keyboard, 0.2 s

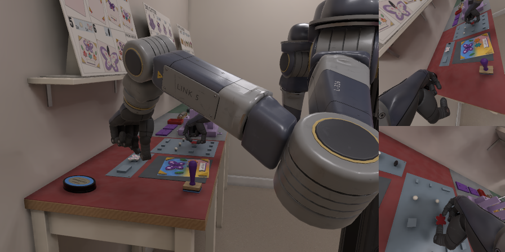R 25 308 1065, 0 100 0, -76 0 65, 14, tips 18 26 107, 17 66 108, 7 44 68, -10 40 60, -21 40 55. L -104 196 559, 0 100 0, 49 0 -87, 12, tips 18 -28 107, 17 -67 108, 6 -43 74, -10 -40 66, -22 -39 59. Base. Camera 1144, 0 22 98, 100 -1 0

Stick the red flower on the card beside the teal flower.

R> a2 r14 s30 x14 middle 0 0 -1 ring 0 1 -1 little -1 0 -2
